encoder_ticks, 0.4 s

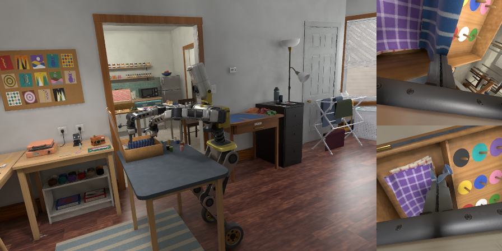R joints 95 18 -101 43 -96 88 -157, 629 -246 931, 10 -26 -96, 3 -96 26, 2. L joints 100 -15 -113 59 130 -40 61, 452 -248 924, 2 -60 -80, 3 -80 60, 2. Torso joints 370. Base. Camera 817 1611 1416, -35 -91 -21, -93 37 -7
3127,2249,896,2536,961,3048,256,2,3188,1879,758,2724,3528,1596,2741,2,370,0,0,2048

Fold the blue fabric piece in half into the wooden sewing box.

3099,2227,902,2535,964,3022,280,1,3203,1891,710,2758,3539,1593,2750,1,369,0,0,2048
